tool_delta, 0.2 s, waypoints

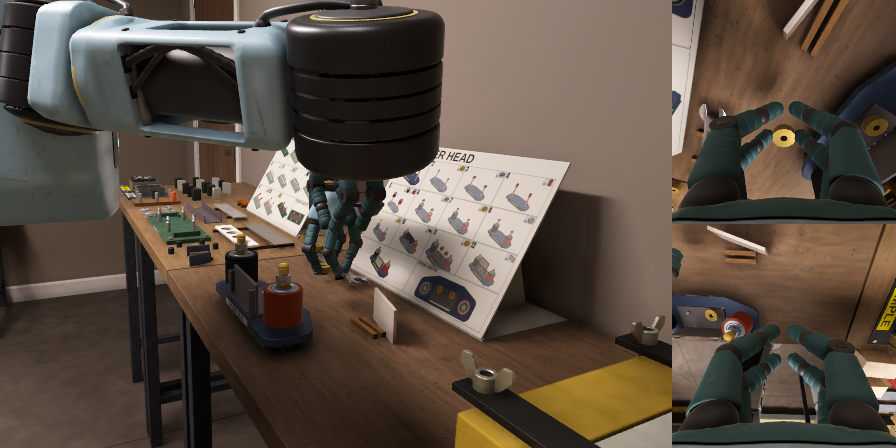R 13 129 624, 0 100 1, 51 0 -86, 6, tips 19 -11 131, 19 11 131, -19 11 131, -19 -11 131. L 2 260 857, 1 100 0, -57 1 -82, 5, tips 19 12 128, 19 -8 127, -19 -19 130, -19 19 131. Base. Camera 334, 1 21 98, 100 -3 0

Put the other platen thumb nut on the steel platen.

R500500500500500500501t500500500i500501500m500500501r500500500 L456562486499500425495t500499499i500502499m500514495r500486495 B500500500
